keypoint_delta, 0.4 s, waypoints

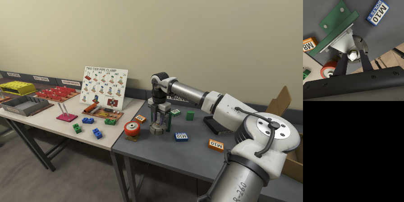R 37 386 469, 0 100 -1, 74 0 -68, 33. Base. Camera 516, 0 49 87, 100 0 0

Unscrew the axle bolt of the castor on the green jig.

R499500500541500517460500483
